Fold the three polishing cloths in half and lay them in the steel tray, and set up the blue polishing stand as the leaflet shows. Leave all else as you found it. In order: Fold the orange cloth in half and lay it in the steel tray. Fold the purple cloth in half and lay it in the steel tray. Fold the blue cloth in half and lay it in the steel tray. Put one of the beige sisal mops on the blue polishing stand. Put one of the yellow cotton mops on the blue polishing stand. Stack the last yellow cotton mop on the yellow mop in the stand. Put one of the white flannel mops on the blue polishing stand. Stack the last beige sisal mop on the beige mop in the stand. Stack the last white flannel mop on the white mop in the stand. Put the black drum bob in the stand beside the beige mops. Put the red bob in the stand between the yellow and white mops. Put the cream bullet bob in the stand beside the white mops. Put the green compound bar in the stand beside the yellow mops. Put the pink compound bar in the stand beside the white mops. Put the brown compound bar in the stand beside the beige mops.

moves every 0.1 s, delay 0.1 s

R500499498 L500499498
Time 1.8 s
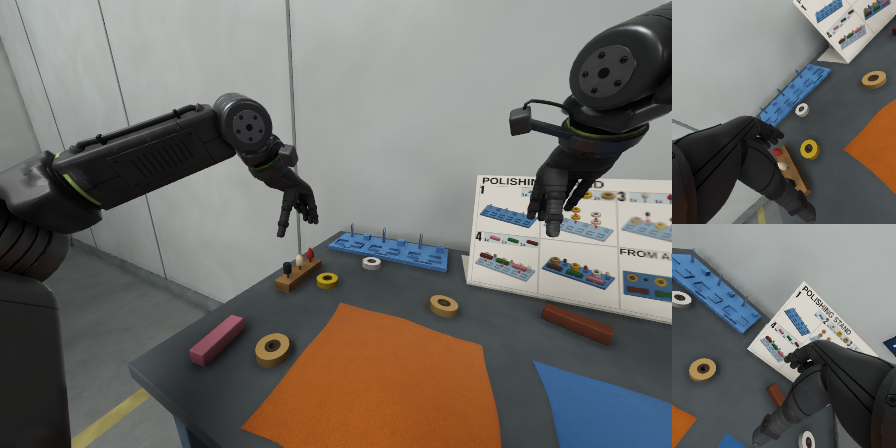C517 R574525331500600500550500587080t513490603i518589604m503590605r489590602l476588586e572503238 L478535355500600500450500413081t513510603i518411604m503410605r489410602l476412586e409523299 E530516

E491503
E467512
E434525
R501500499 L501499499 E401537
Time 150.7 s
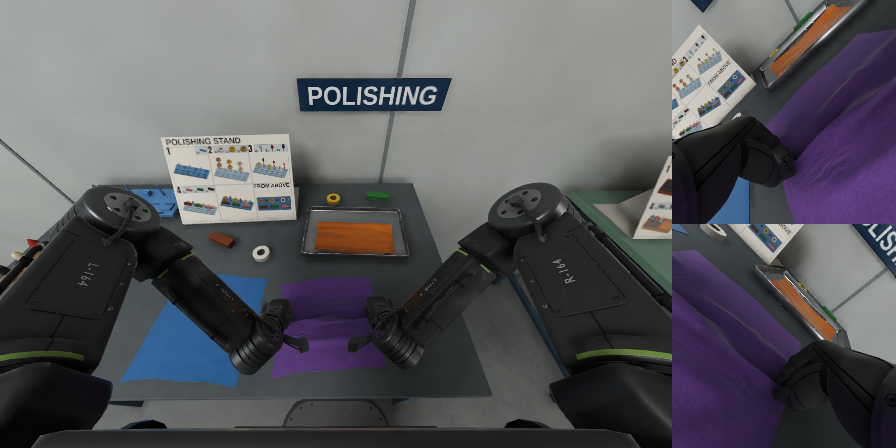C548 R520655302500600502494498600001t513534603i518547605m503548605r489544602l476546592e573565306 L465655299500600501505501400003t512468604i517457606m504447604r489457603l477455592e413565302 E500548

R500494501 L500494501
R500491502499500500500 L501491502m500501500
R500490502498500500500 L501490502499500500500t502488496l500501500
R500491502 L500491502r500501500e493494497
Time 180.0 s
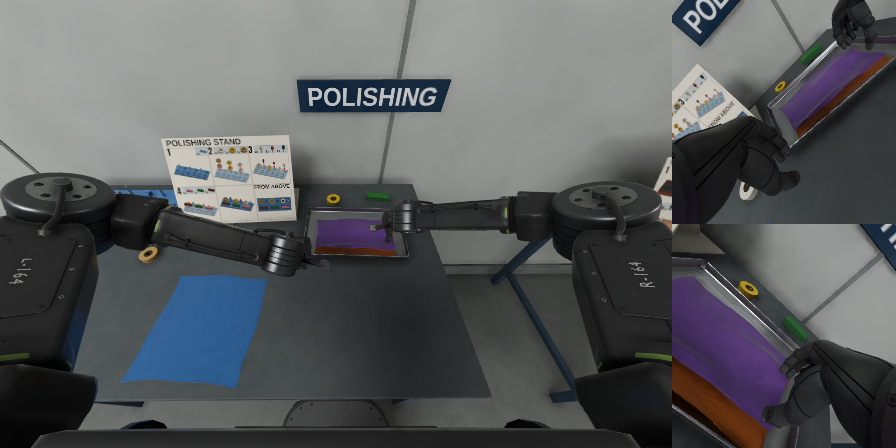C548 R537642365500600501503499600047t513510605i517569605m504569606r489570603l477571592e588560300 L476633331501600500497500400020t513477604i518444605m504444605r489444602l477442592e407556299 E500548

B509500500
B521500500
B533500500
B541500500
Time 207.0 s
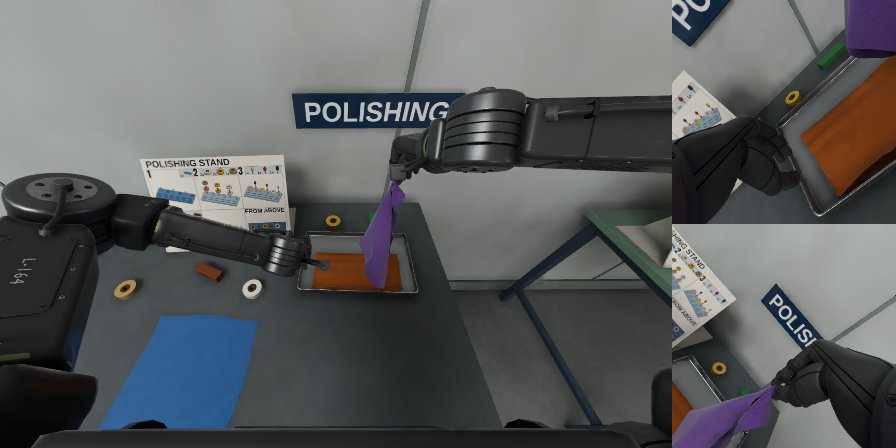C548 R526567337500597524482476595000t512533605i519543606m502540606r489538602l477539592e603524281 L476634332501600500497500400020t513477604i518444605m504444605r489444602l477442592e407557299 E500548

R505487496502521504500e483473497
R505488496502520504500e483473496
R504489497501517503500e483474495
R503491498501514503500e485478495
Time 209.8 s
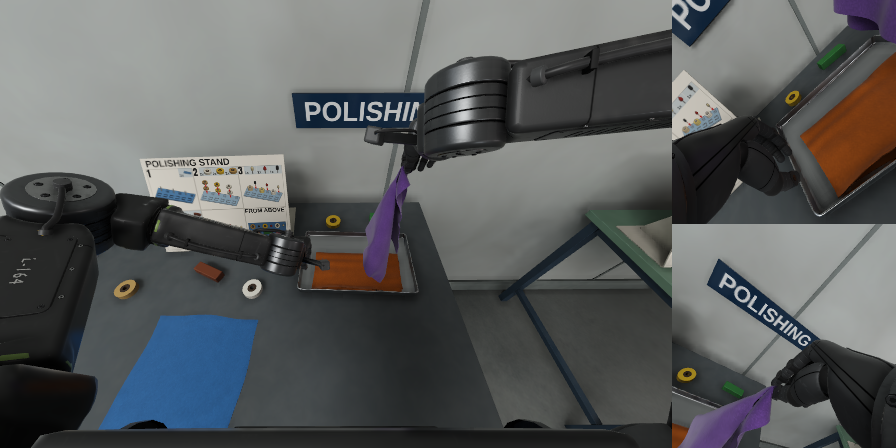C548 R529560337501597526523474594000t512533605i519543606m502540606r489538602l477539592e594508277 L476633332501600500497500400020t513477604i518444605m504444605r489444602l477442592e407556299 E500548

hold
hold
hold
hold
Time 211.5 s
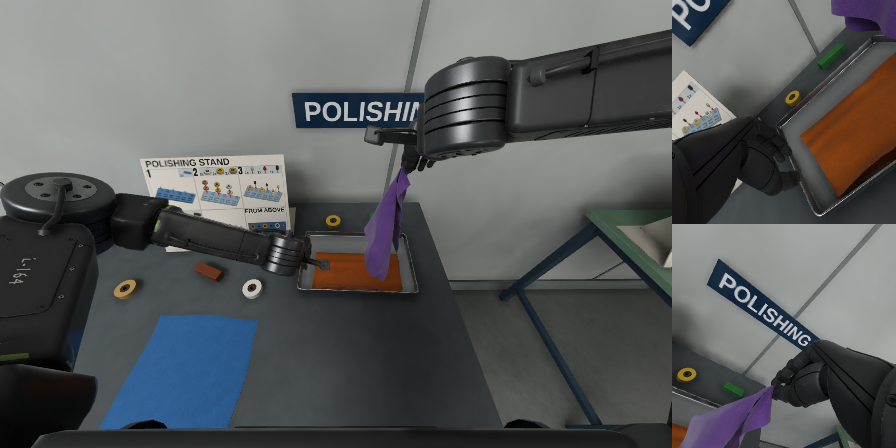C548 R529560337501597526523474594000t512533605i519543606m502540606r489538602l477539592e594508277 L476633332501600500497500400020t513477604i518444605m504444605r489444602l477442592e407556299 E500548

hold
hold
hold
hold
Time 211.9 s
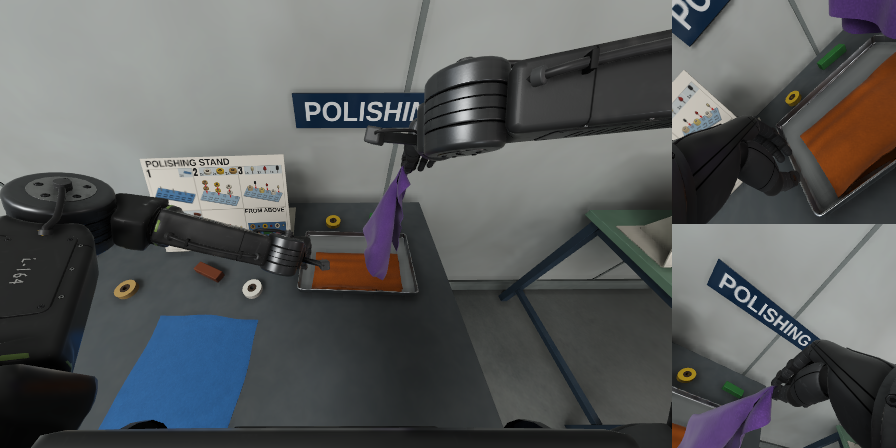C548 R529560337501597526523474594000t512533605i519543606m502540606r489538602l477539592e594508277 L476633332501600500497500400020t513477604i518444605m504444605r489444602l477442592e407556299 E500548

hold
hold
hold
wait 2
R500498499501500500500 L502498498500500496500t500507500i500494500m500493500r500493500l500494500
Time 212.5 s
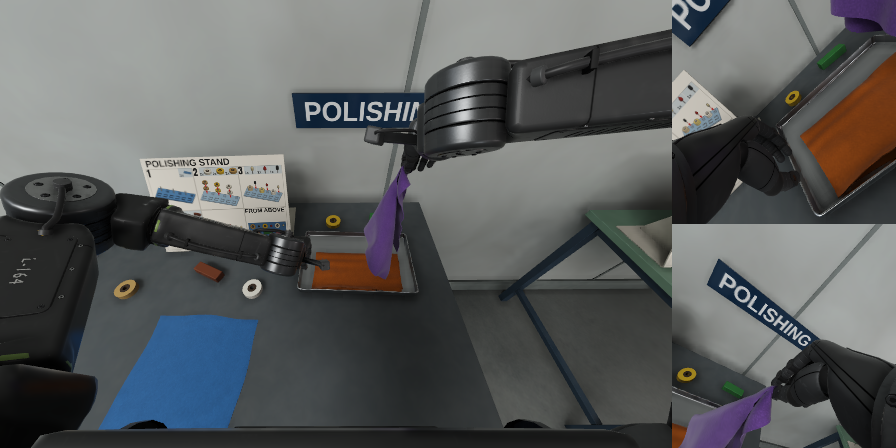C548 R529560337501597526523474594000t512533605i519543606m502540606r489538602l477539592e594508277 L476633332501600500497500400020t513477604i518444605m504444605r489444602l477442592e407556299 E500548

R500496499e497494497 L505497497500500491500t500512500i500488500m500488500r500488500l500488500
R500494499502500500500e496491494 L508496496500500485500t500514500i500486500m500486500r500487500l500486500
R499492499502500500500e495489493 L510495495499500480500r500491500
R499492499502500500500e496490493 L511495495499500478500
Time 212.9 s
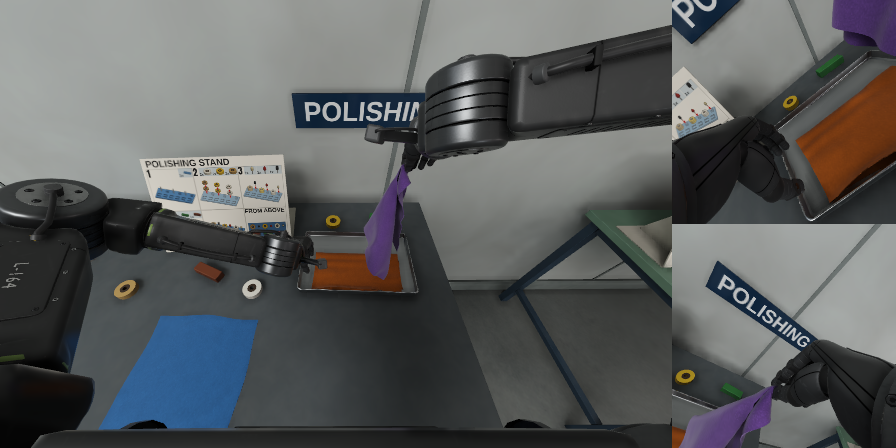C548 R529559337501596527523473593000t512533605i519543606m502540606r489538602l477539592e593507276 L478633331512599500497500400044t513489604i518432605m503432605r489432602l476429592e404558297 E500548

R500491499502500500500e496491493 L512494495499500477500
R500491499503500500500e496491493 L512495495499500476500
R501491500e496491493 L512495495500500476500
R500491500503500500500 L512495495500500476500
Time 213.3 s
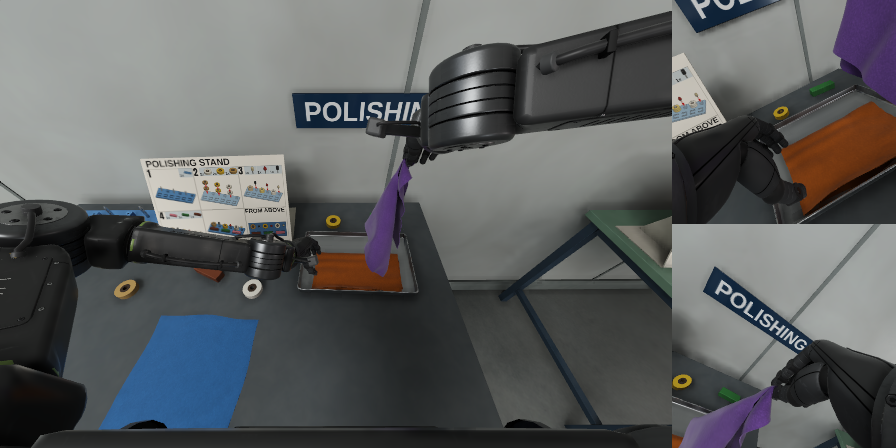C548 R530556337501595530523471593000t512533605i519543606m502540606r489538602l477539592e592504273 L484631330539592499497500400050t513492604i518429605m504429605r489429602l477427592e398562292 E500548

R500491499 L513495495500500476500
R500491499502500500500 L513496495499500476500
R501492499502500500500 L513496495499500476500
R501492500503500500500 L513496494499500476500
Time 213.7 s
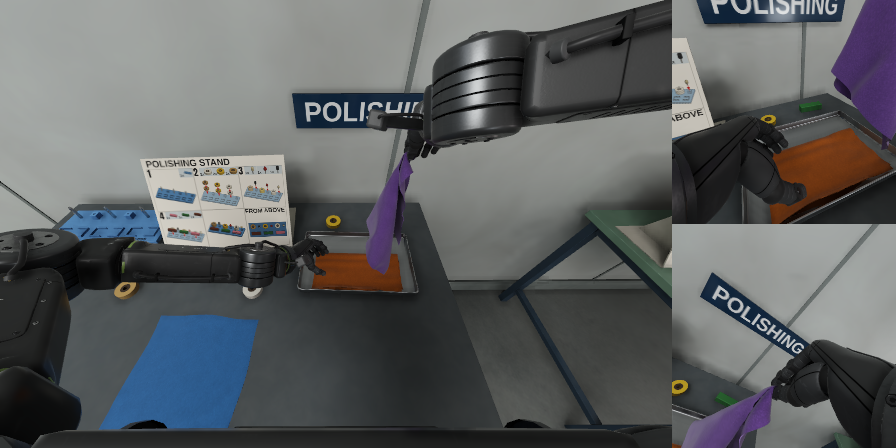C548 R530553337501595532523468592000t512533605i519543606m502540606r489538602l477539592e592502272 L489629328563578498497500400050t513492604i518429605m504429605r489429602l477427592e393570287 E500548

R501492500 L513496495499500476500
R500491499503500500500 L513497495500500477500e497533481
R500491499 L513497495500500477500
R500492499502500500500 L512497495500500479500
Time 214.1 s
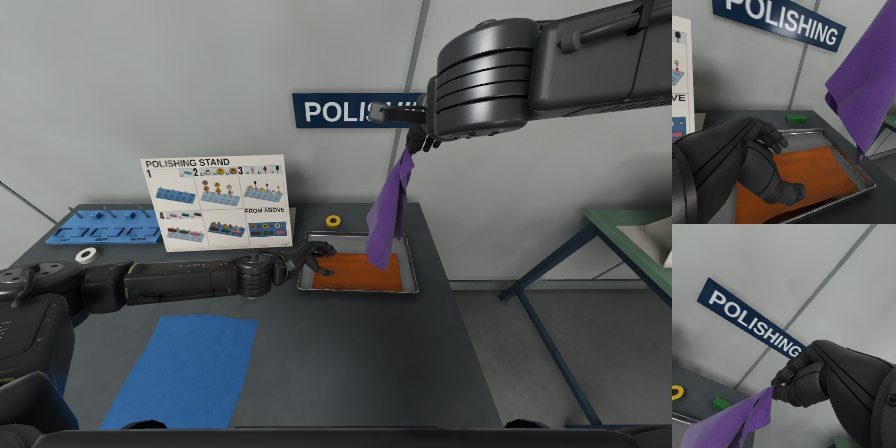C548 R530550338501594535523466591000t512533605i519543606m502540606r489538602l477539592e592501271 L494627327582558497497500400050t513492604i518429605m504429605r489429602l477427592e391580280 E500548

R500492500502500500500 L511497495499499481500
R500494499 L509498496499499484500
R500495499502500500500 L507499497499499487500
L504499498500500492500
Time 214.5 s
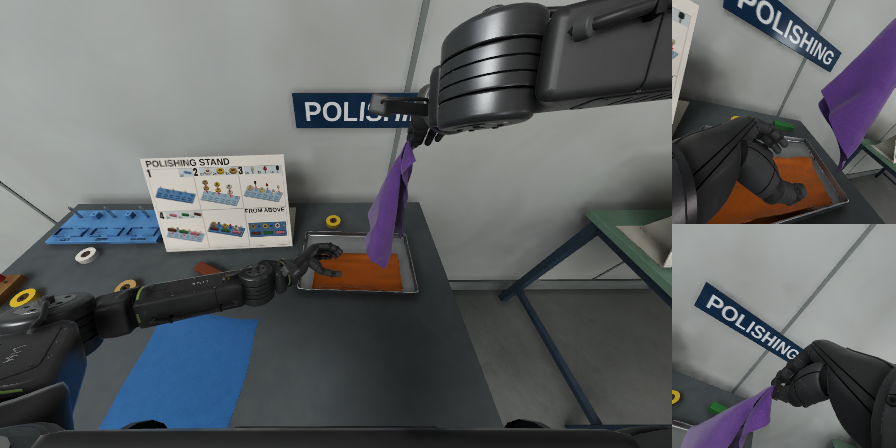C548 R530548338501593537523464590000t512533605i519543606m502540606r489538602l477539592e592501270 L498625326592539497497500400050t513492604i518429605m504429605r489429602l477427592e392592273 E500548

hold
L501499499
hold
hold
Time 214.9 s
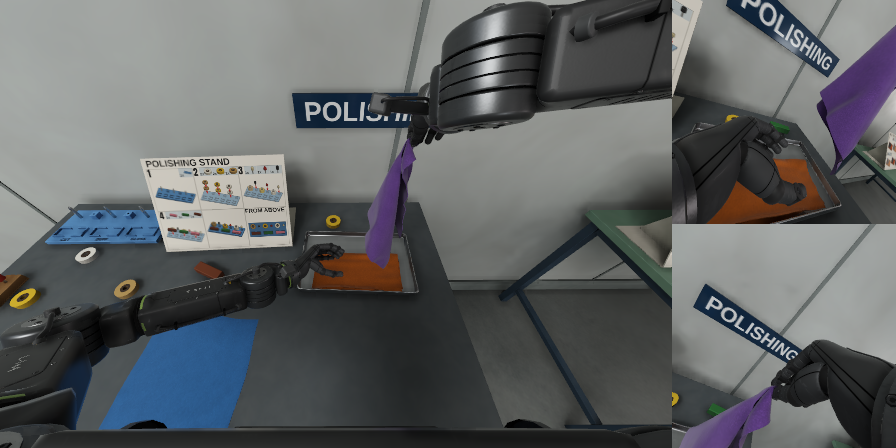C548 R530547338501593538523463590000t512533605i519543606m502540606r489538602l477539592e592501270 L499625326594534497497500400050t513492604i518429605m504429605r489429602l477427592e393596270 E500548

L506500498500500497500t500496500i500504500m500503500r500503500l500502500
L513502497500500494500i500502500m500501500r500505500l500505500
L522504496500500489500t500492500i500504500m500502500
L529505496500500486500t500498500i500503500m500503500
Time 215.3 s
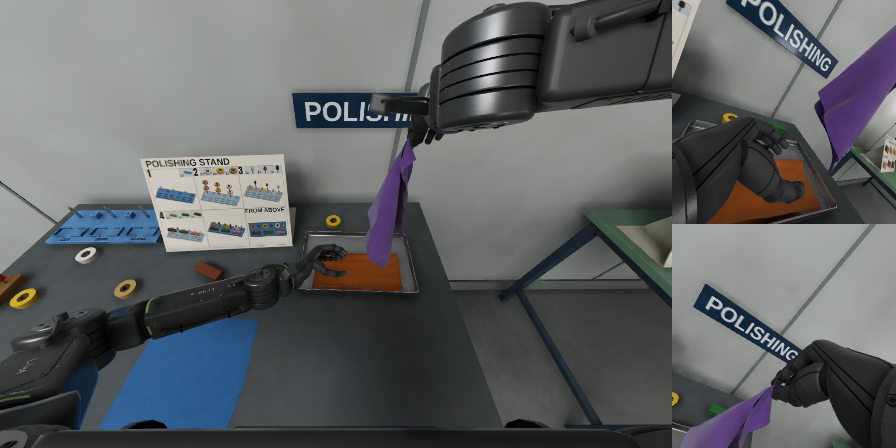C548 R530547338501593538523463590000t512533605i519543606m502540606r489538602l477539592e592501270 L502625325595530497497500400045t513489604i518431605m504431605r489433602l477431592e394598269 E500548

L532505496499499483500t500496500m500502500
L533505496499499484500t500501500m500502500
L533503495499499488500
L533501496m500501500
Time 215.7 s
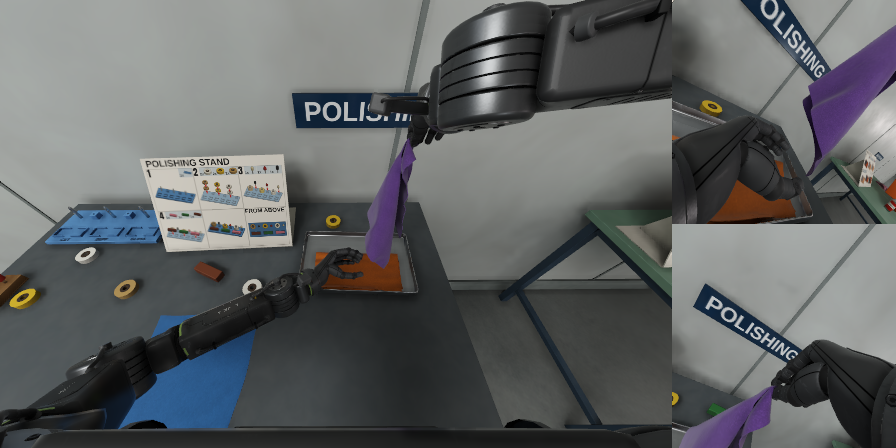C548 R530547338501593538523463590000t512533605i519543606m502540606r489538602l477539592e592501270 L513627324599512497497500400039t513486604i518434605m504433605r489434602l477432592e406613262 E500548

L530500497m500501500
L527499497
L522499498
L517499498
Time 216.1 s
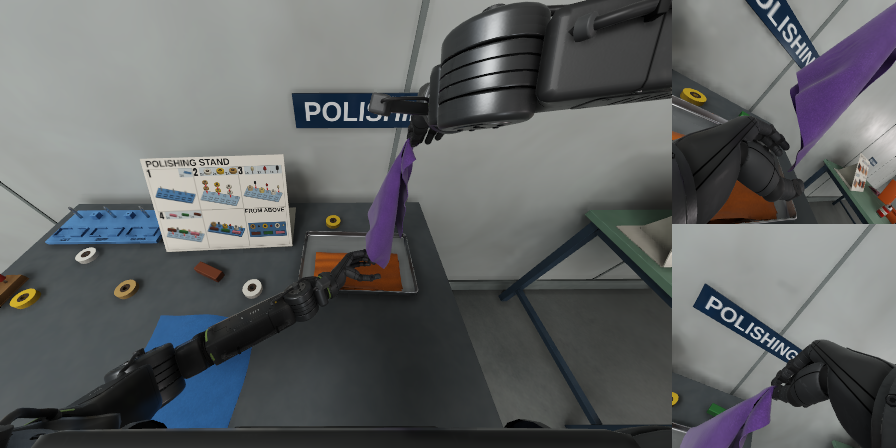C548 R530547338501593538523463590000t512533605i519543606m502540606r489538602l477539592e592501270 L523627324600508497497500400040t513487604i518434605m504434605r489434602l477432592e416620261 E500548

L510499498
hold
hold
hold
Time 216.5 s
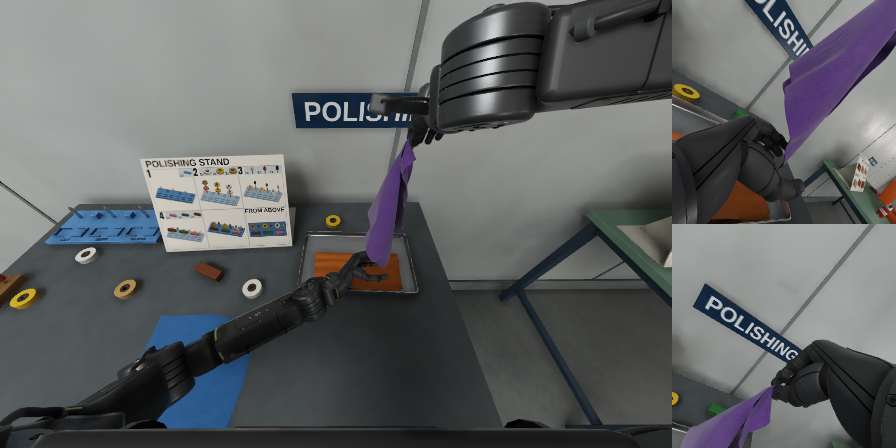C548 R530547338501593538523463590000t512533605i519543606m502540606r489538602l477539592e592501270 L527627324600509497497500400040t513487604i518434605m504434605r489434602l477432592e419621262 E500548

hold
R500499499
Lt500495500i500505500m500505500r500505500l500504500
L499500499
Lm500505500r500506500
Lt500496500i500504500m500505500r500506500l500504500
Li500504500m500505500r500506500l500504500
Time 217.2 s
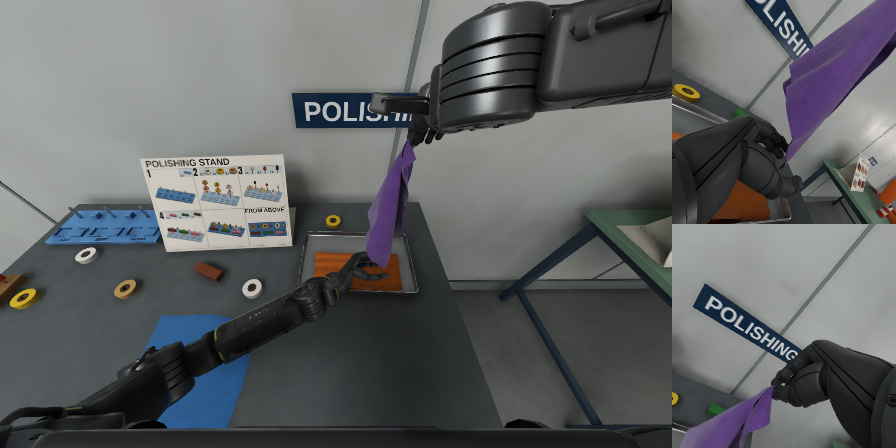C548 R530547338501593538523463590000t512533605i519543606m502540606r489538602l477539592e592501270 L527627324600509497497500400031t513483604i518439605m504439605r489439602l477436592e419621262 E500548

Lt500496500m500505500r500506500l500504500
Lt500496500i500504500m500505500r500506500l500504500
Lt500496500m500505500r500506500l500505500
Lt500496500i500504500m500505500r500506500l500506500
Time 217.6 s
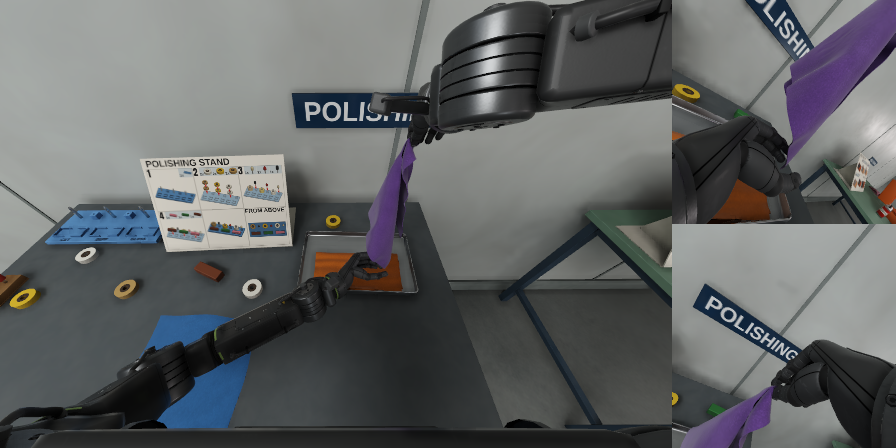C548 R530547338501593538523463590000t512533605i519543606m502540606r489538602l477539592e592501270 L527627324600509497497500400022t513479604i518443605m504445605r489446603l476440592e419621262 E500548

Lt500496500i500504500m500505500r500506500l501506500
Lt500496500i500504500m500505500r500506500l501506500
Lt500496500i500504500m500505500r500506499l500506500
Lt500496500i500504500m500505500l500506500
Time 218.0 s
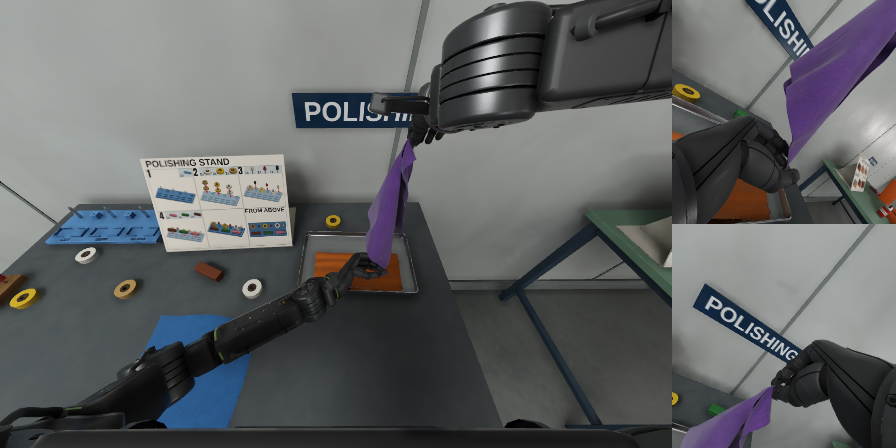C548 R530547338501593538523463590000t512533605i519543606m502540606r489538602l477539592e592501270 L527627324600509497497500400012t513474604i518448605m504451605r489454603l477448592e419621262 E500548

Lt500495500i500504500m500505500l500506500
Lt500495500i500504500m500505500r500505500l500506500
Lt500495500i500504500m500506500l500506499
Lt500495500i500504500l500505499
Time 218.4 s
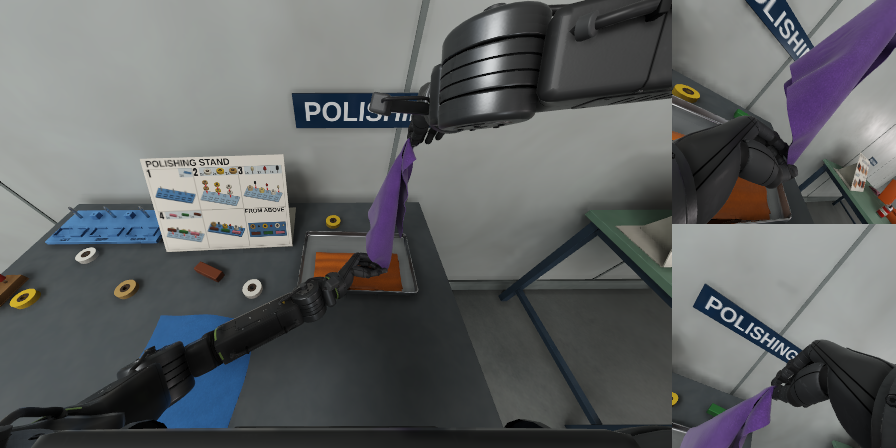C548 R530547338501593538523463590000t512533605i519543606m502540606r489538602l477539592e592501270 L527627324600509497497500400001t513469605i518453605m504457606r489459602l477455592e419621262 E500548

Lt500494500i500505500
Lt500492499i500506499
Lt500496499i500507498m500504498
Lt500492498i499504499
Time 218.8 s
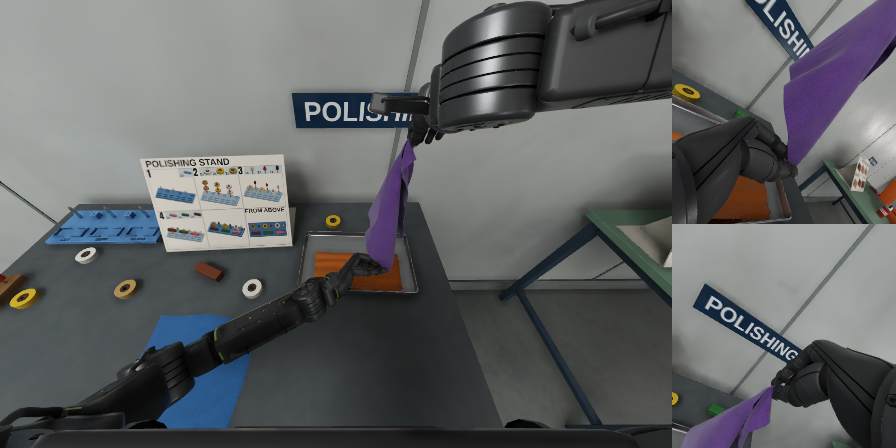C548 R530547338501593538523463590000t512533605i519543606m502540606r489538602l477539592e592501270 L527627324600509497497500400000t513469606i518455606m503458607r489462602l476460591e419621262 E500548

Lt501487496i499505498m500506497
Lt501482494i498507497m501507496
Lt501481493i499508497
Lt501484494
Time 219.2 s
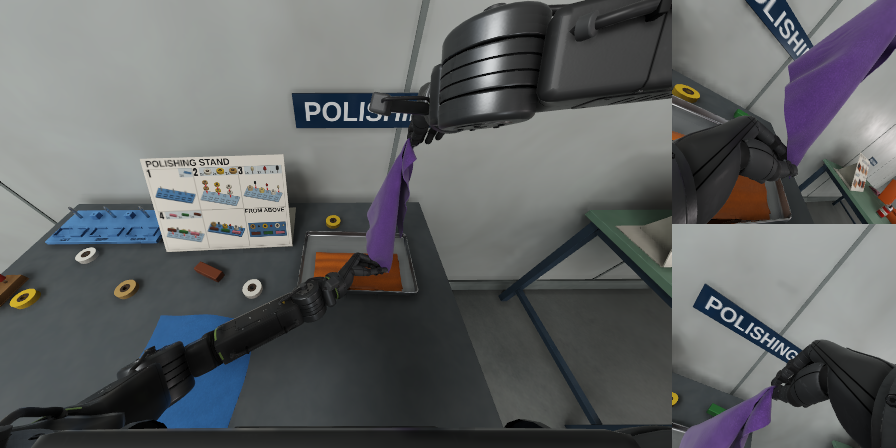C548 R530547338501593538523463590000t512533605i519543606m502540606r489538602l477539592e592501270 L527627324600509497497500400000t513466605i518457606m503460606r489462602l476460591e419621262 E500548

hold
L499500499
hold
hold
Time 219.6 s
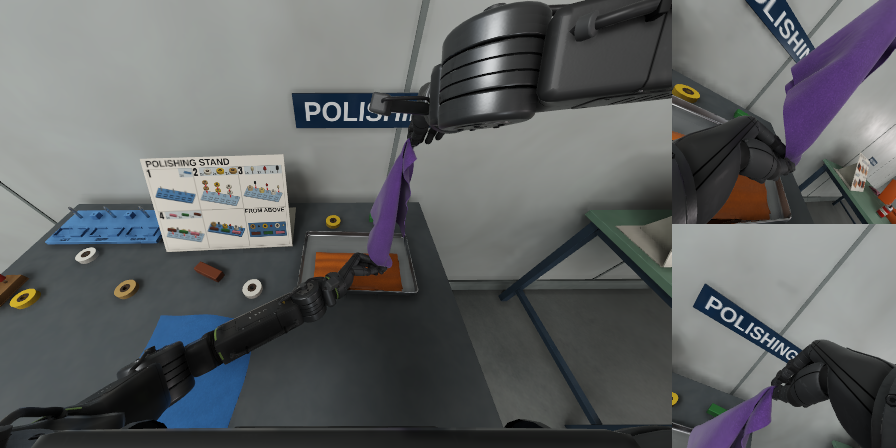C548 R530547338501593538523463590000t512533605i519543606m502540606r489538602l477539592e592501270 L527627324600509497497500400000t513463605i518456606m504463605r489462602l476460591e419621262 E500548

hold
hold
hold
hold
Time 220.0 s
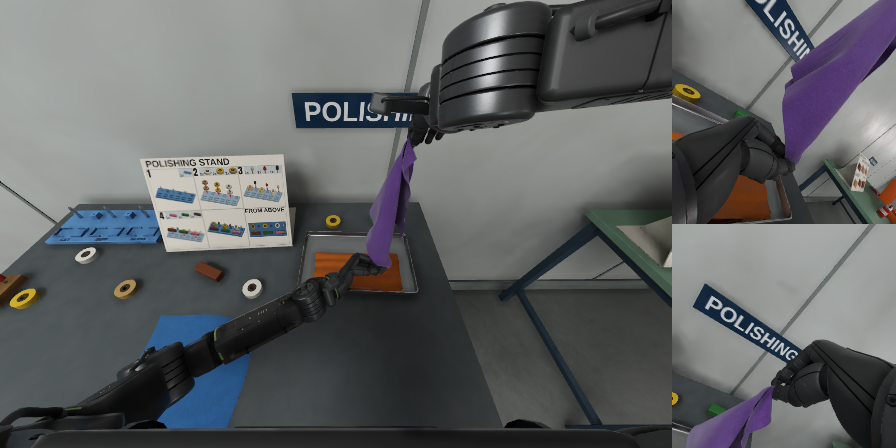C548 R530547338501593538523463590000t512533605i519543606m502540606r489538602l477539592e592501270 L526627324600509497497500400000t513463605i518455606m504463604r489462602l476460591e419621262 E500548

hold
hold
hold
hold
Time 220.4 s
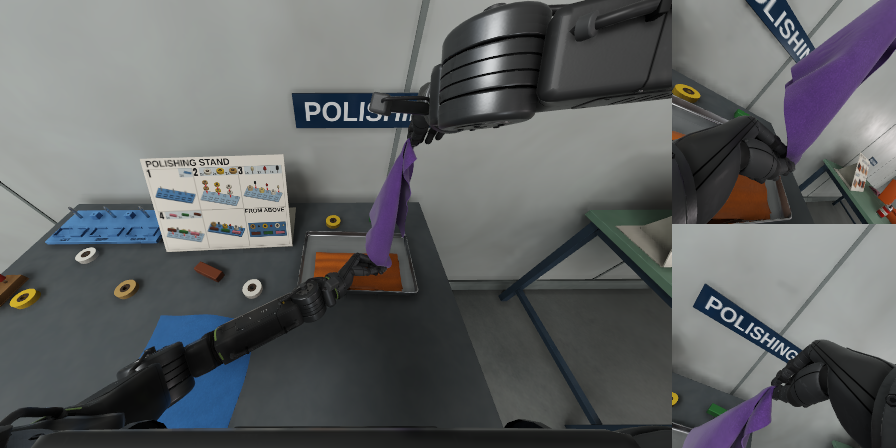C548 R530547338501593538523463590000t512533605i519543606m502540606r489538602l477539592e592501270 L526627324600509497497500400000t513462604i518455606m504463604r489462602l476460591e419621262 E500548

hold
hold
hold
hold
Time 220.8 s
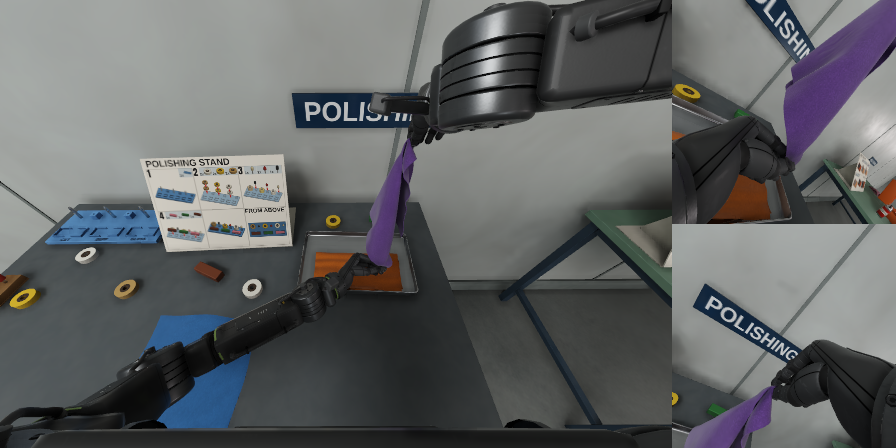C548 R530547338501593538523463590000t512533605i519543606m502540606r489538602l477539592e592501270 L526627324600509497497500400000t513462604i518455606m504464604r489462602l476460591e419621262 E500548

hold
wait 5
R503504499499500500500 L495493500502500504500
R507509500498500500500 L490485500503500508500
R512516501497499500500e509508500 L483475501504499513500
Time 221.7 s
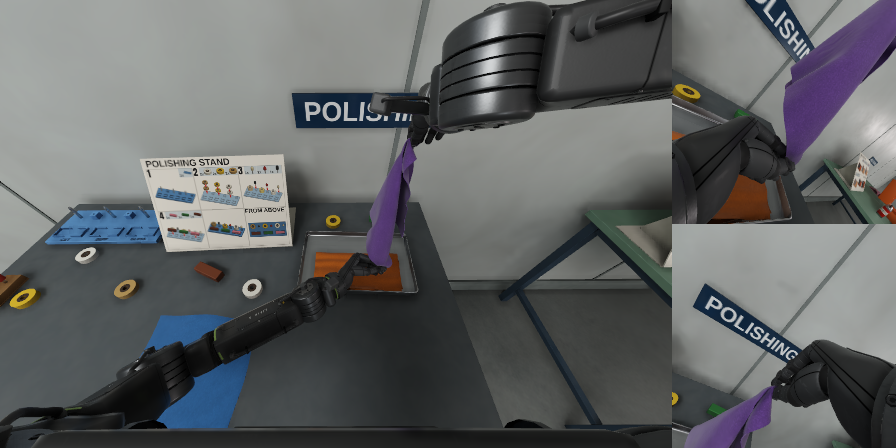C548 R530548338501593538523463590000t512533605i519543606m502540606r489538602l477539592e592501270 L526627324600510497497500400000t513462604i519455606m504464604r489462602l476460591e419620263 E500548

R515521501497498500500 L478469502504499517500
R517524501496498499500 L475466502505499520500
R518524501496498499500 L474464501505499521500
R518526501496498499500 L474463501505499521500e473437534
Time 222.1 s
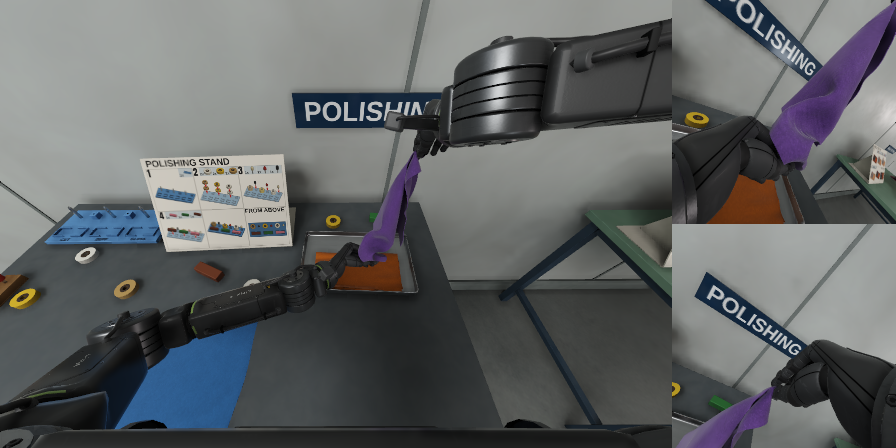C548 R535554339501594534522467592000t512533605i519543606m502540606r489538602l477539592e597505270 L520618325596527500498505400000t513462604i519454607m504464604r489462602l476460591e407606275 E500548

R517528500496498499500 L474461501505499521500e477436529
R514529500496498500500 L475459502506499521500e481437524
R512531500496498500500 L476457503506499521500e486439520
R508531499496497502500e512522506 L480456503506499521500e491442517
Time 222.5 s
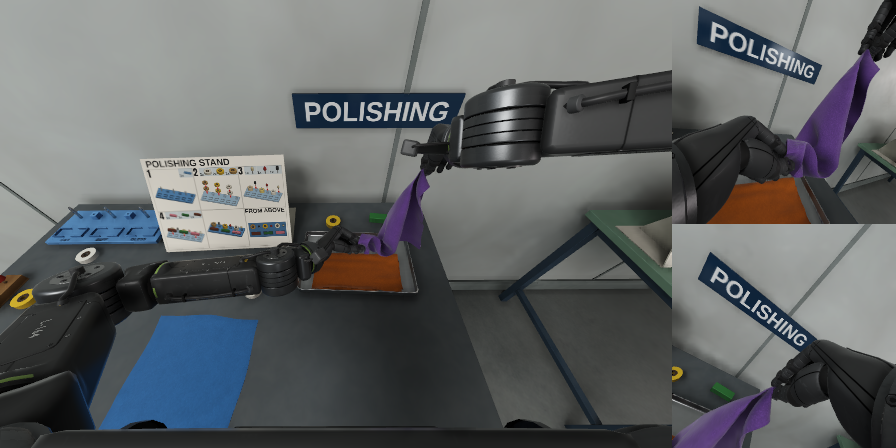C548 R541564340501596529519471594000t512533605i519543606m502540606r489538602l477539592e602510270 L510606326586550504499510401000t513461604i519454607m504464604r489462602l476460591e399585285 E500548

R505532498496496504500e516529507 L483457503506498520500e497446516
R503531498496495506500e519535506 L486458502507497520500
R501531498496495508500e519538505 L489458503507496520500
R498533497496494509500e517540505 L491456503507495520500
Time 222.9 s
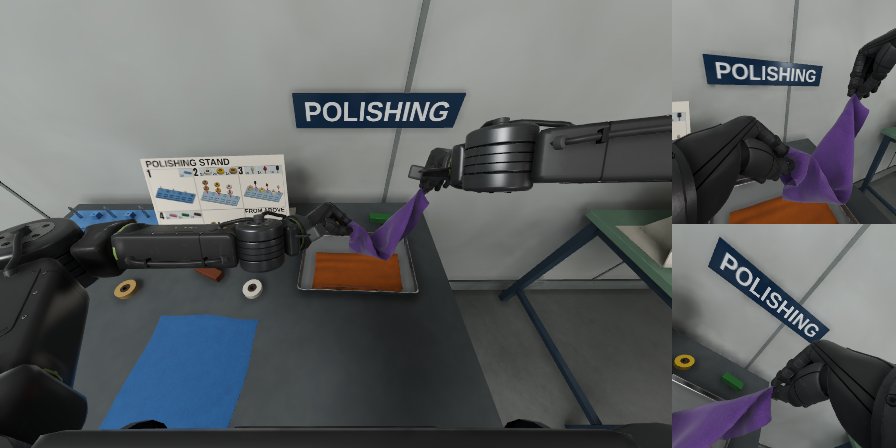C548 R543575339496597524516476596000t512533605i519543606m502540606r489538602l477539592e607519272 L503592327572569511499517401000t513461604i519454607m504464604r489462602l477460591e396567290 E500548

R495535497496494509500e515536504 L492454504507495520500
R494537496496494509500 L492452504508495519500e516450509
R493537496497495510500 L492452504508495519500e516441504
R492538495497495510500e507530503 L492452504508495519500e516432497
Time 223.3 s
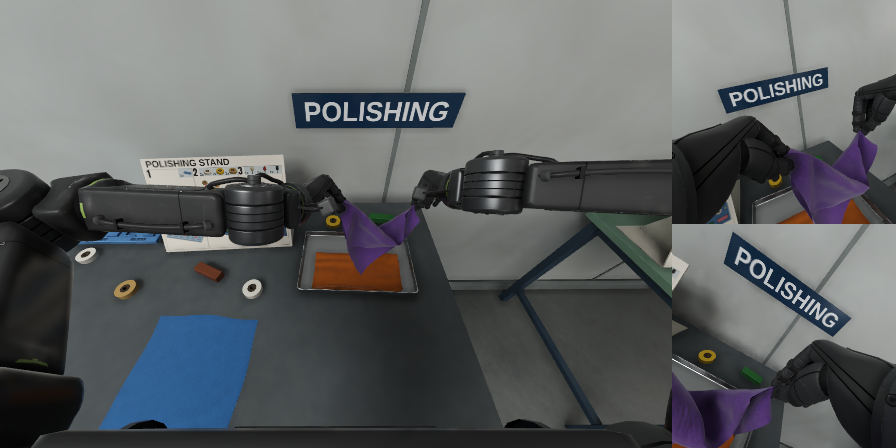C548 R541588339485597519511483598000t512533605i519543606m502541606r489538602l477539592e612532274 L499578329553582521500525403000t513461604i519454607m504463604r489462602l477460591e400550294 E500548

R492538496497495510500e507532502 L492453504507495519500e517429490
R493536496497495509500 L492456505507495518500e516435485
R494531497497495508500 L493460504506496516500e515445483
R495525497497496506500 L494468503505496513500e513455484
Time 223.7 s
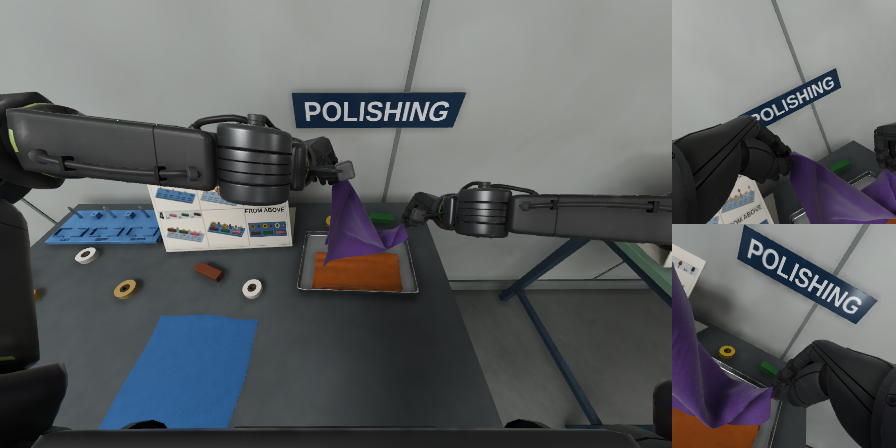C548 R538601338473595513507488599000t512533605i519543606m502541606r489538602l477539592e614541275 L496562331532589531499533406000t513461604i519454607m504463604r489462602l477460591e405527292 E500548

R495519497498497504500 L494476502504497510500e511465485
R497511498499498503500 L496485500e507478490
Le504489494
R499501499
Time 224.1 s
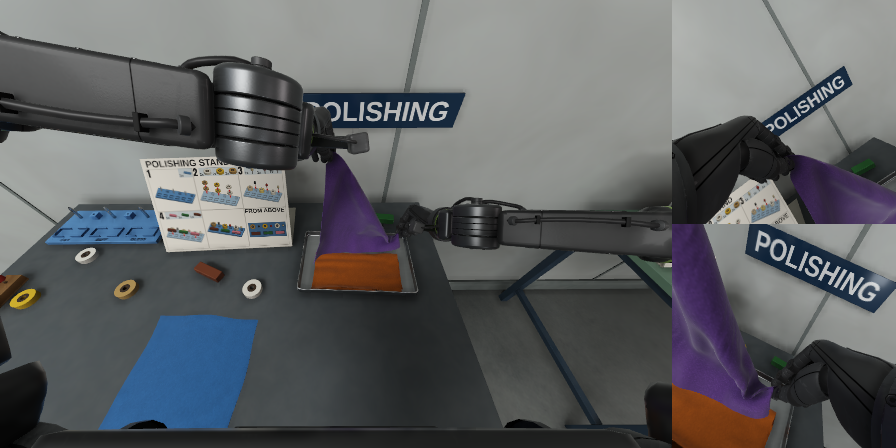C548 R536608337467594509503491600000t512533605i519543606m502541606r489538602l477539592e614545276 L494553333519591536497537407000t513461604i519454607m504463604r489462602l477460591e409514287 E500548

hold
hold
hold
hold
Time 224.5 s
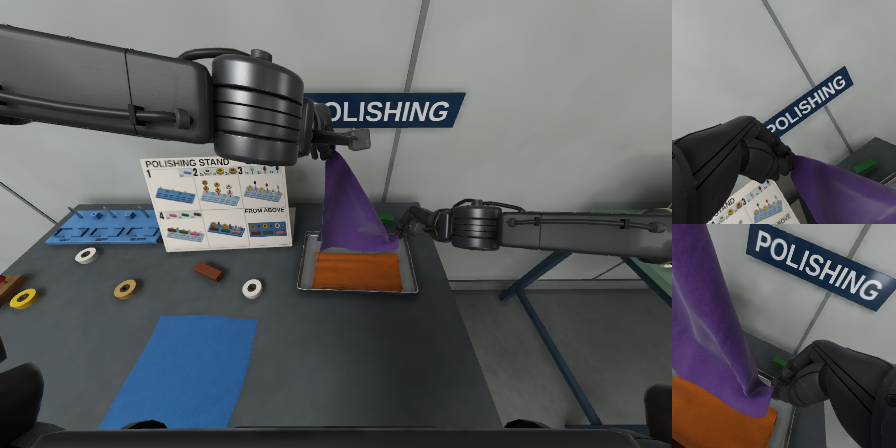C548 R536609337466593509503491600000t512533605i519543606m502541606r489538602l477539592e614546275 L494552333519591536497537407000t513461604i519454607m504463604r489462602l477460591e409513286 E500548

hold
L498500498
hold
hold
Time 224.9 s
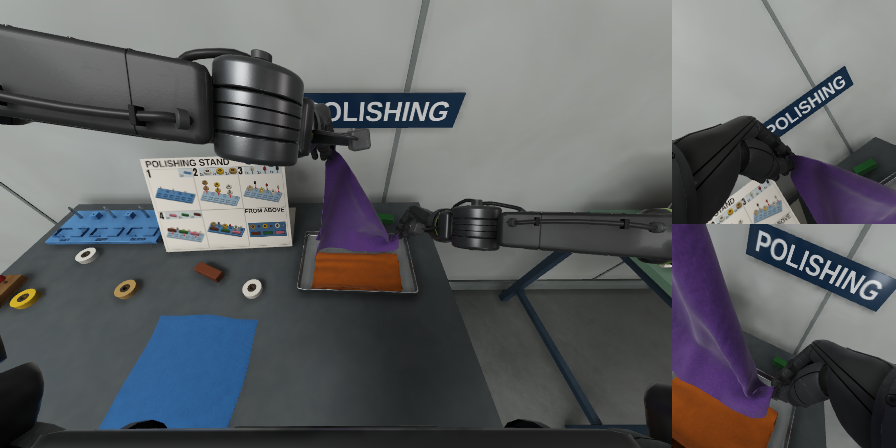C548 R536609337466593509503491600000t512533605i519543606m502541606r489538602l477539592e614546275 L493552333519591536497537407000t513461604i519454607m504463604r489462602l477460591e409513286 E500548

hold
hold
hold
hold
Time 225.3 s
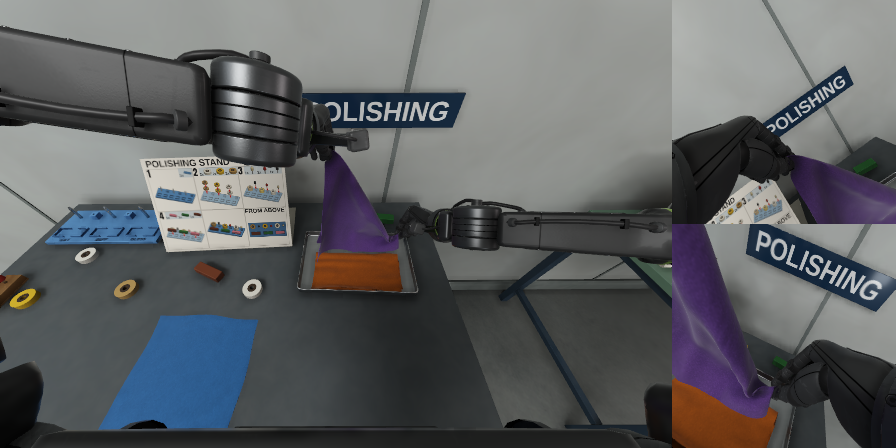C548 R536609337466593509503491600000t512533605i519543606m502541606r489538602l477539592e614546275 L493552333519591536497537407000t513461604i519454607m504463604r489462602l477460591e409513286 E500548

hold
hold
hold
hold
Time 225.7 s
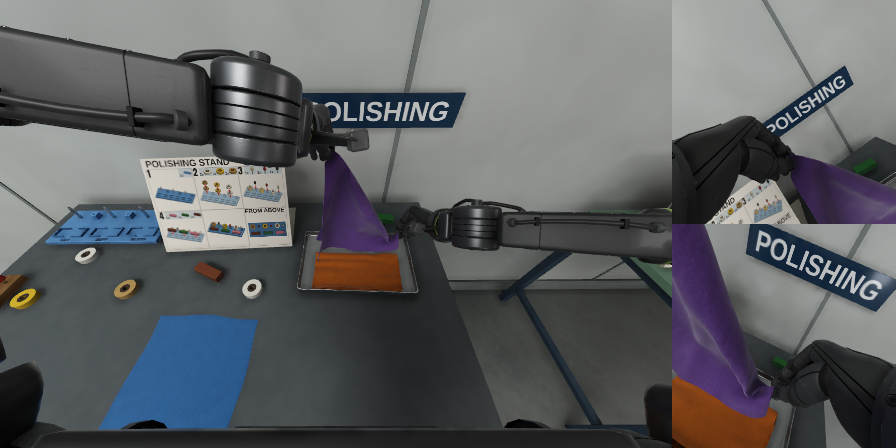C548 R536609337466593509503491600000t512533605i519543606m502541606r489538602l477539592e614546275 L493552333519591536497537407000t513461604i519454607m504463604r489462602l477460591e409513286 E500548

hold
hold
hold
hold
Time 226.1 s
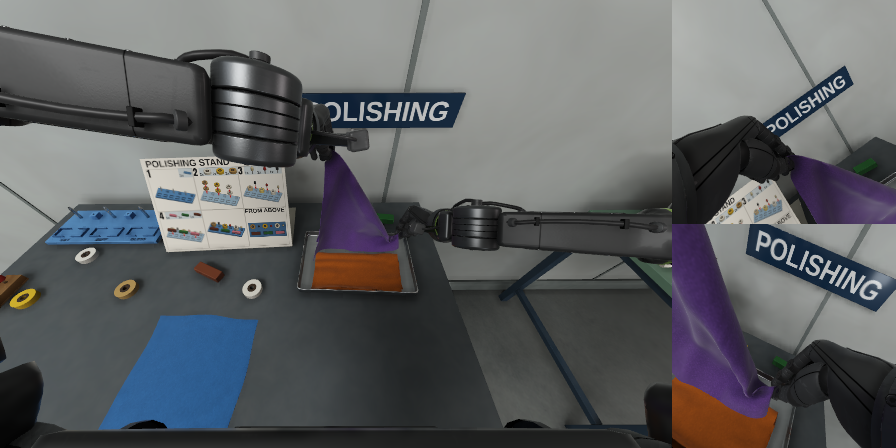C548 R536609337466593509503491600000t512533605i519543606m502541606r489538602l477539592e614546275 L493552333519591536497537407000t513461604i519454607m504463604r489462602l477460591e409513286 E500548

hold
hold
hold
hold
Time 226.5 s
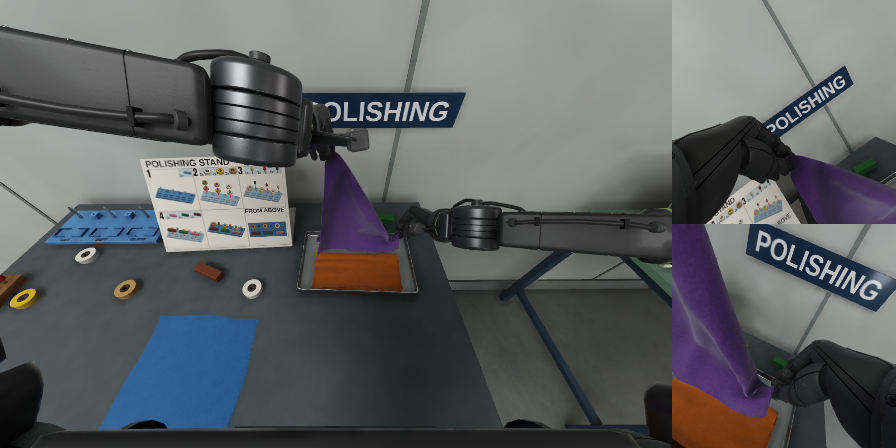C548 R536609337466593509503491600000t512533605i519543606m502541606r489538602l477539592e614546275 L493552333519591536497537407000t513461604i519454607m504463604r489462602l477460591e409513286 E500548

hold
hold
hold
Rt502514495i498493497m501496498r500501500l499502501
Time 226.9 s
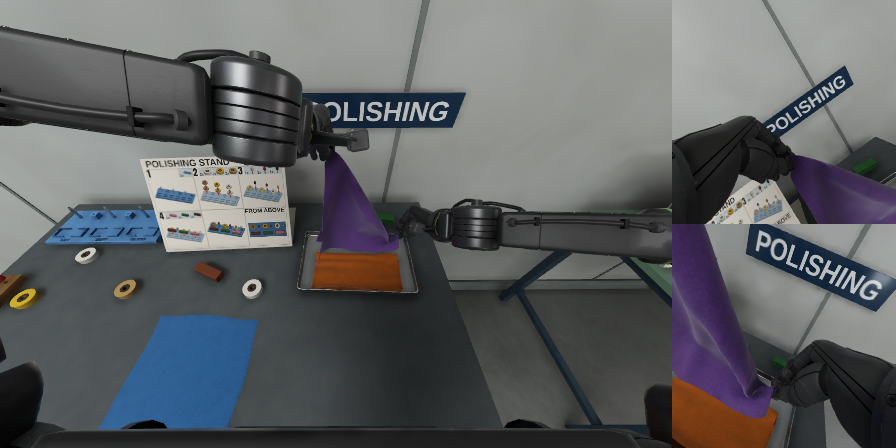C548 R536609337466593509503491600000t512533605i519543606m502541606r489538602l477539592e614546275 L493552333519591536497537407000t513461604i519454607m504463604r489462602l477460591e409513286 E500548

Rt501502498i499503500m501507500r500507501l497510502
Rt501485500i500517501m500523502r498525502l498524501
Rt501477499i500521500m500525499r499527501l500525500
Rt500477500i499518500m501517499r500522499
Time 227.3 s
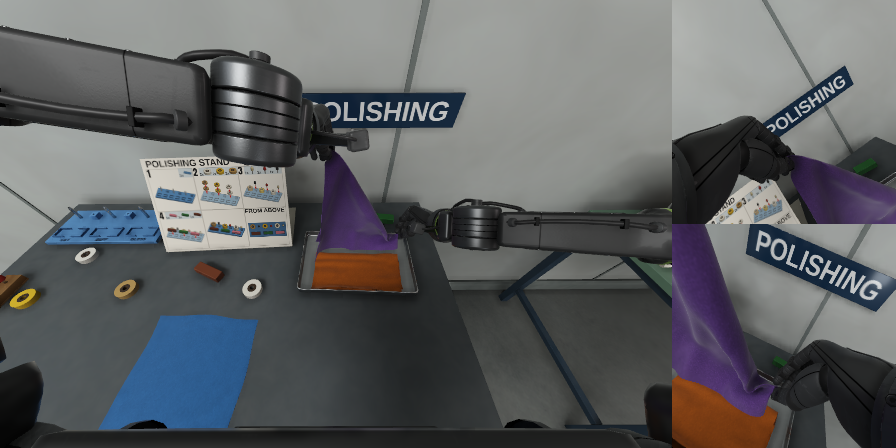C548 R536609337466593509503491600013t513527605i518552606m502554608r488553604l474555594e614546275 L493552333519591536497537407000t513461604i519454607m504463604r489462602l477460591e409513286 E500548

Rt500487499i499513499m501510498r502509498l501509499
Rr501504499l501505499
Rt500499500r501502499
Ri500501500l501502499
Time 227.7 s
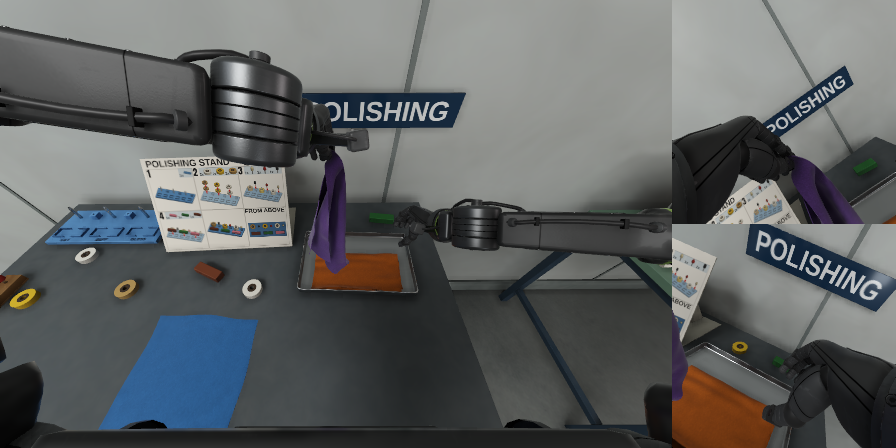C548 R536609337466593509503491600046t513510604i518568606m503569605r489568603l476569592e614546275 L493552333519591536497537407000t513461604i519454607m504463604r489462602l477460591e409513286 E500548

hold
hold
hold
R499499497500500501500
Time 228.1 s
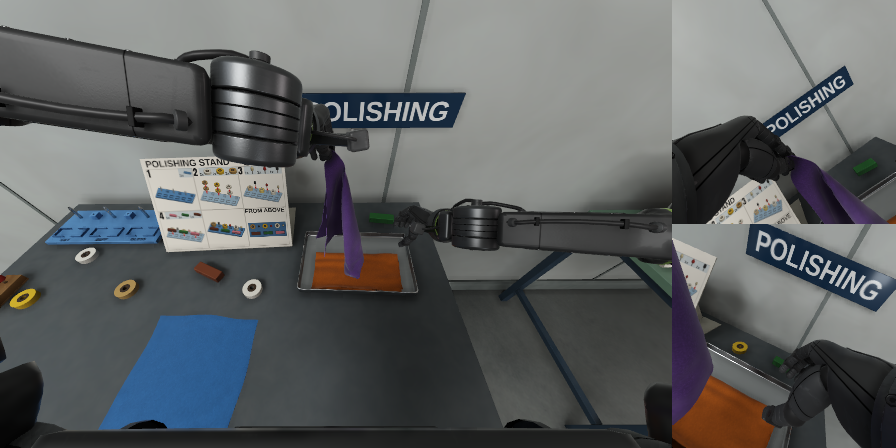C548 R536609337466593509503491600046t513510604i518569606m503569605r490569602l477570592e614546275 L493552333519591536497537407000t513461604i519454607m504463604r489462602l477460591e409513286 E500548

R500499494500500503500
R500499490501499507500
R500500485501499511500
R500501481501499514500
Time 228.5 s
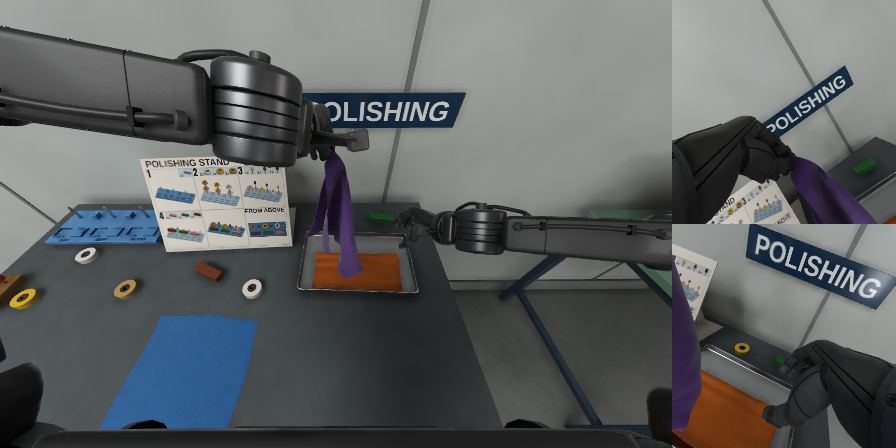C548 R536609335461592510503491600046t513510604i518569606m503569605r490569602l477571592e616547273 L493552333519591536497537407000t513461604i519454607m504463604r489462602l477460591e409513286 E500548

R501501479500499515500
R501501479500498515500
R500500479500498515500
R500501480501499515500
